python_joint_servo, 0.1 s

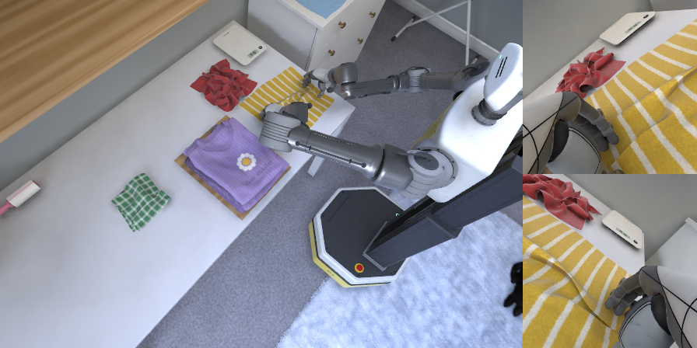R joints 28 31 -49 108 6 -80 64, 644 -145 25, 2 1 -100, 100 -6 2, 65, tips 12 10 134, 25 92 135, 6 92 135, -11 92 132. L joints 84 40 -124 104 19 -50 125, 669 110 16, 0 0 -100, -100 4 0, 32, tips 15 -26 134, 24 -75 135, 6 -75 135, -12 -75 132. Torso joints 712. Base. Camera 258 818 1250, 21 -36 -91, -75 -66 9
right.servo_j([0.482, 0.544, -0.856, 1.892, 0.107, -1.404, 1.123])
right.gripper.move(0.065)
right.move_thumb(0.012, 0.010, 0.134)
right.move_index(0.025, 0.092, 0.135)
right.move_middle(0.006, 0.092, 0.135)
right.move_ring(-0.011, 0.092, 0.132)
left.servo_j([1.462, 0.705, -2.171, 1.822, 0.333, -0.881, 2.190])
left.gripper.move(0.032)
left.move_thumb(0.015, -0.026, 0.134)
left.move_index(0.024, -0.075, 0.135)
left.move_middle(0.006, -0.075, 0.135)
left.move_ring(-0.012, -0.075, 0.132)
torso.move(0.712)
base.move(0.000, 0.000, 0.000)

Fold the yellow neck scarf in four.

right.servo_j([0.480, 0.543, -0.857, 1.888, 0.104, -1.400, 1.123])
right.gripper.move(0.066)
right.move_ring(-0.011, 0.092, 0.131)
left.servo_j([1.462, 0.704, -2.173, 1.821, 0.336, -0.879, 2.189])
left.move_index(0.025, -0.074, 0.136)
